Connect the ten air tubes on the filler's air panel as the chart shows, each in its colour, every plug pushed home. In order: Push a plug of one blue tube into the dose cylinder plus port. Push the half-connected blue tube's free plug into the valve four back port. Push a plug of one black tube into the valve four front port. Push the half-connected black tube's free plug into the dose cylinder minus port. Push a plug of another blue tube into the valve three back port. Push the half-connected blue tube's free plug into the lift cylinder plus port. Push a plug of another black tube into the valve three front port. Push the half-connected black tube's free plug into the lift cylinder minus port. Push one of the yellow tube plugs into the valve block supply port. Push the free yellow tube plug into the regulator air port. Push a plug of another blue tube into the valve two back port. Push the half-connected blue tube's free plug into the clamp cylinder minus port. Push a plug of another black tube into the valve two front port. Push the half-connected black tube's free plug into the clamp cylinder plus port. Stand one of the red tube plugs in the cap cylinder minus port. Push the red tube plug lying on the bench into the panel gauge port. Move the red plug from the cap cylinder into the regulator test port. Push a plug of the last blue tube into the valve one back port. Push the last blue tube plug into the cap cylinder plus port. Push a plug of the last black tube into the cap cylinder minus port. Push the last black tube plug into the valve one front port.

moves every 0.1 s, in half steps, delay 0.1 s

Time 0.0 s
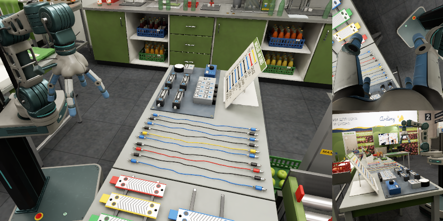C536 R424608416500600500490500599160t500407658i593500658m500593658r407500658e363561451

hold
B502500503
B508500510
B516500521
B524501532
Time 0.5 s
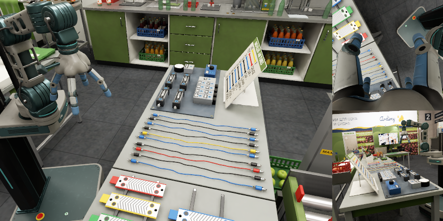C536 R429608419500600500487500599160t500407658i593500658m500593658r407500658e368561452

B532501542
R503500504 B538502550
B544502557
B549503563
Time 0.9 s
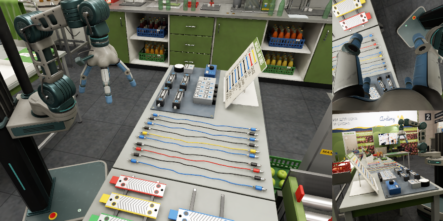C536 R453608439500600500472500596160t500407658i593500658m500593658r407500658e387561462

B553503568
B556504573
R500500502 B559504575
B560504576
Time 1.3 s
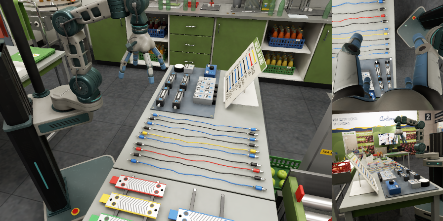C536 R483608475500600500451500587160t500407658i593500658m500593658r407500658e413561483

B560504576
B558505576
B556504572
B553504565
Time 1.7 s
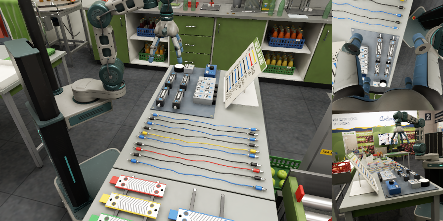C536 R504608519500600500432500573160t500407658i593500658m500593658r407500658e435561510

B548503560
B543503555
B537502546
B530502537
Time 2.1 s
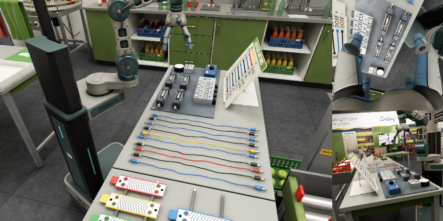C536 R514608554500600500420500560160t500407658i593500658m500593658r407500658e447561533

B523501528
R498498496 B515501518
B507501509
R501500496 B501501500
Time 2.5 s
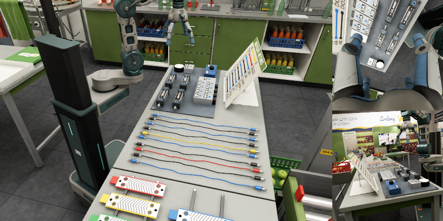C536 R516608567500600500417500555160t500407658i593500658m500593658r407500658e450561542

B499501492
B500501484
R500500500 B500501475
B500501465
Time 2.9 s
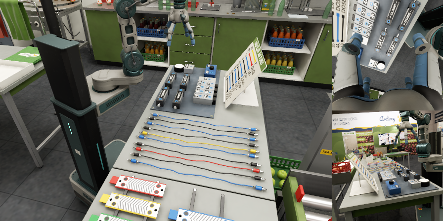C536 R517608561500600500419500559160t500407658i593500658m500593658r407500658e451561539

B500501458
R501500498 B500501451
R501500498 B500501444
B500501438
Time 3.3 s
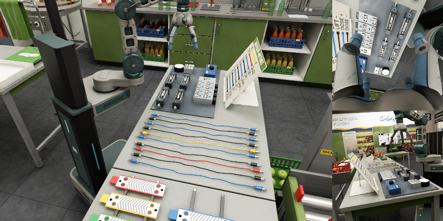C536 R521608543500600500429500571160t500407658i593500658m500593658r407500658e452561532

B500501433
B500501429
B501501426
B501501423
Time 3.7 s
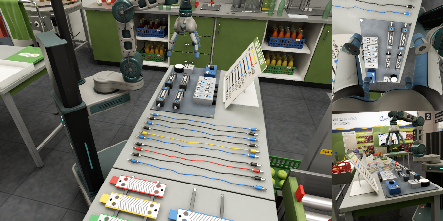C536 R522608517500600500446500584160t500407658i593500658m500593658r407500658e452561521

R500500500 B500501420
B500501419
B501501420
B501501422
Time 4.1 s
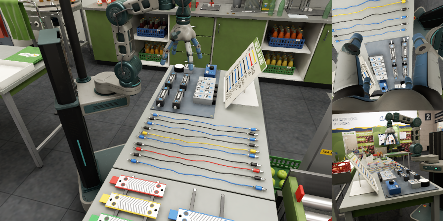C536 R516608487500600500469500595160t500407658i593500658m500593658r407500658e449561509

B501501423
B501501426
B501501430
B501501435
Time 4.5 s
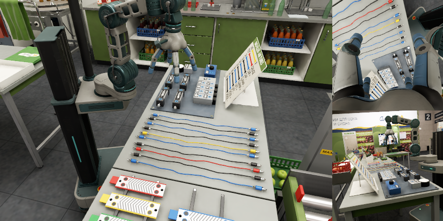C536 R504608463500600500491500600160t500407658i593500658m500593658r407500658e444561499

B501502440
B501502446
B501502453
R501500502 B501502461
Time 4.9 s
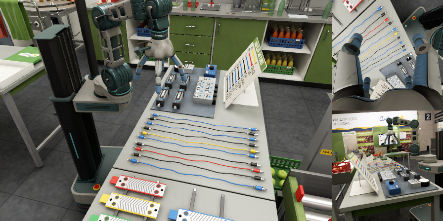C536 R491608446500600500508500600160t500407658i593500658m500593658r407500658e439561492

B501502469
B501502477
B501502485
R503500501 B501502493
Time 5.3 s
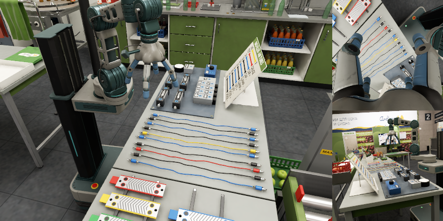C536 R485608440500600500516500599160t500407658i593500658m500593658r407500658e436561489

hold
hold
hold
B500500500 E500501
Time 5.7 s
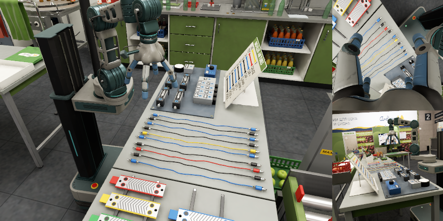C536 R485608440500600500516500599160t500407658i593500658m500593658r407500658e436561489

E504514
E512540
E520566
E523577
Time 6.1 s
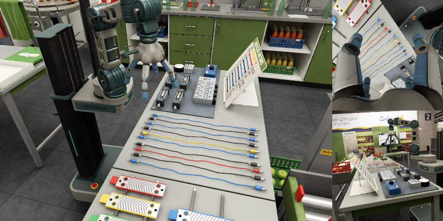C536 R485608440500600500516500599160t500407658i593500658m500593658r407500658e436561489

E520564
hold
hold
hold
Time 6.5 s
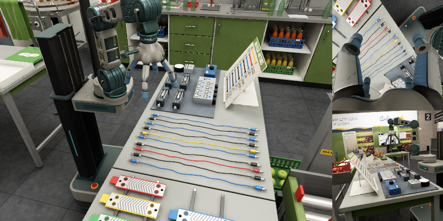C536 R485608440500600500516500599160t500407658i593500658m500593658r407500658e436561489

hold
hold
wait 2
R511516506497488497500t500511500i490500500m500490500r510500500
R524534515494478496500t500512500i488500500m500488500r512500500
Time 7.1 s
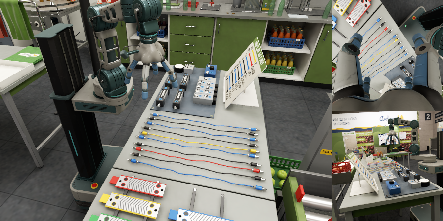C536 R486609440501600499513501599160t500409658i592500658m500592658r408500658e436561490

R535548530492474493500t500511500i489500500m500489500r511500500e512504552
R543556542491474491500t500510499i490500499m500490499r510500499e519506572
R553560559489474490500t500511500i489500500m500489500r511500500
R558558570488474488500t500511500i489500500m500489500r511500500
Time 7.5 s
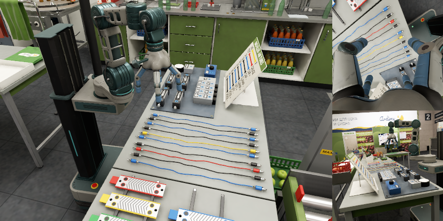C536 R496621449507600494494507600133t500425658i577500658m500577658r423500658e437562501

R562554584490474487500t500503500i496500500m500496500r504500500
R566546593492474488500t500511501i483500501m500483501r517500501
R566540598493476490500t500502500i496500500m500497500r504500500
R563534601494478492500t500513500i482500500m500482500r518500500
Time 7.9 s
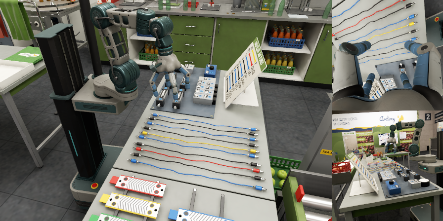C536 R509632468517598490476514596110t500435658i564500659m500564659r436500659e434564508

R562528604497480493500t500497499i504500499m500504499r496500499
R560524605497480493500
R560522605499482494500
R559518607499484494500
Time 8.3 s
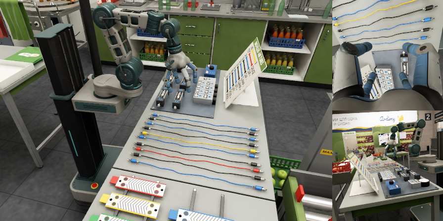C536 R522637491523597490463518591115t500433657i566500658m500566658r434500658e437564510

R557518608500484496500
R557516608500484496500
R556514606499486498500
R554512605500488500500
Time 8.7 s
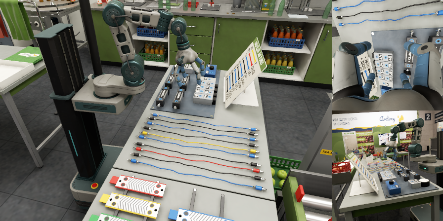C536 R534641514526596492454520587117t500432657i568500658m500568658r432500658e447562514

R548514597501492502500
R540514583
R532514567
R525516550503500501500
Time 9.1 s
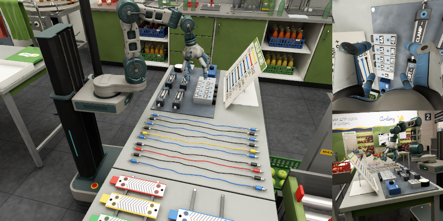C536 R543644532525596493451519585117t500432657i568500658m500568658r432500658e459561522

R515514533
R507508515
hold
R499500498
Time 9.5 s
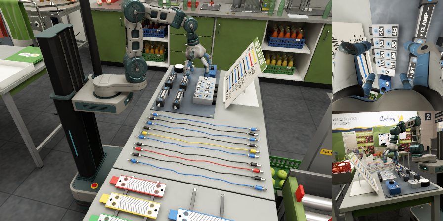C536 R545646537525597494451518585117t500432657i568500658m500568658r432500658e463561524

hold
hold
R487498482500500504500t500506500i494500500m500494500r506500500
R473500464503500512500t500512500i488500500m500488500r512500500
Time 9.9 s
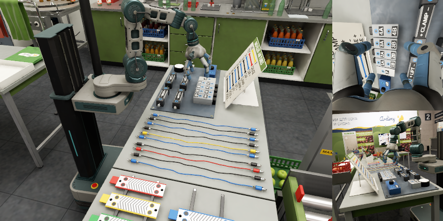C536 R544646536524597494450517585115t500433657i567500658m500567658r433500658e462561523

R452516447509500529500t500512500i488500500r512500500
R435532437512500547500t500512500i488500500m500488500r512500500
R420540435515500557500t500512500i488500500m500488500r512500500
R409538434516500561500t500512500i488500500m500488500r512500500
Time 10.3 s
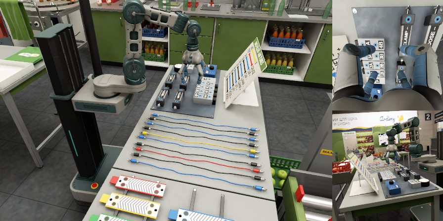C536 R530651523494600501449496586086t500448657i553500658m500553658r447500658e466562517

R404532433516500561500t500512500i488500500m500488500r512500500
R404524433517500562500t500512500i488500500m500488500r512500500
R406518433517500562500t500512500i487500500m500487500r513500500
R412512432516500561500t500512500i487500500m500487500r513500500
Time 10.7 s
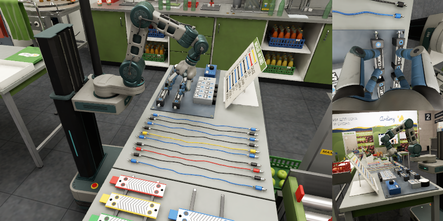C536 R507657507447584513459462583053t500465657i537500658m500537658r463500658e478565507

R426508437516500554500t500504500i494500500m500494500r506500500
R440510446512500547500t500507498i489500497m500489497r511500497
R460516461509500540500t500503500i495500500m500495500r505500500
R478518475507500530500t500508497i488500495m500488495r512500495
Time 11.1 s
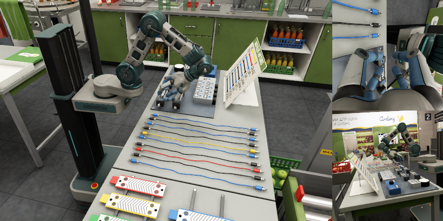C536 R495658498425564519474445579037t500472656i528500656m500528656r472500656e489572495

R491512491505498515500t500501501i500500501m500499501r500500501
Rt500506498i489500496m500489496r510500496
R498500501t500497502i504500502m500504502r496500502
Rt500498501
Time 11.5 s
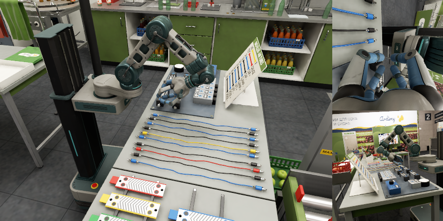C536 R494660496421558520477442578025t500476656i521500655m500521655r479500655e493575493

R498502496r494500503
R488510483499500498500
R474522468498500495500m500501501
R461536458496500491500e468500462
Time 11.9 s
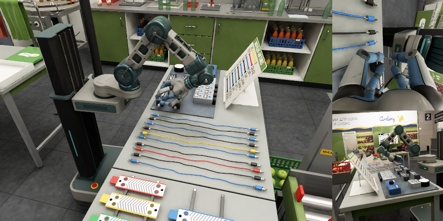C536 R492662493422559519476443579035t500473657i527500657m500527657r473500658e490575489

R460546461495500489500
R471552476
R484552488500498496500
R494544496
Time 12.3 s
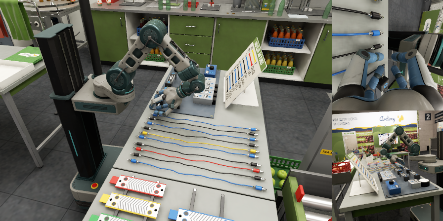C536 R485673487425563518473445579035t500473657i527500657m500527658r473500658e488577484

R497532499499500498500t500504500i495500501m500495500r506500500
R500522500i491500501
R500514500t500505500i496500500m500495500
R500512500t500503501i494500500m500495500r504500500
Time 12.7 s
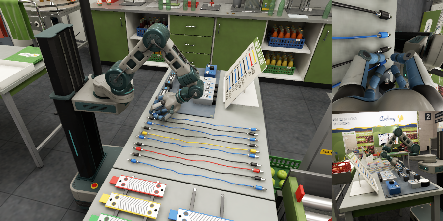C536 R485678487425563518473446579025t500479656i521500658m500523658r480500657e490580483

R500514500499500498500t500497501i495500500m500495500r498500501
R500514500m500495500
Rt500503499i494500497m500493497r506500498
Rt500508497i488500493m500487493r513500495
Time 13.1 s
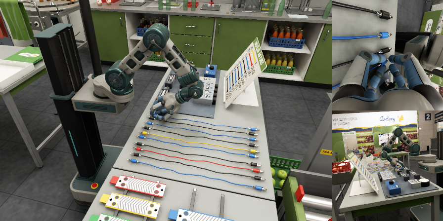C536 R485678487425564518473446580018t500480656i516500657m500517657r481500656e490580483

R500510500t500512495i483500489m500483490r519500491
R500490500i487500492m500487492
R500470500
R498470501t500509496i494500496m500494496r515500492
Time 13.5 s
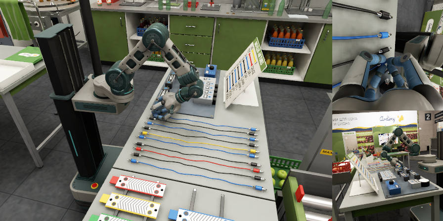C536 R485676487426564518472446580010t500481656i510500653m500510653r482500656e488578483

R498486501t500505498i499500500m500499500r509500496
Rt500504499i501500501m500501501r507500497
hold
R501496502500502500500t500505498i499500499r508500496
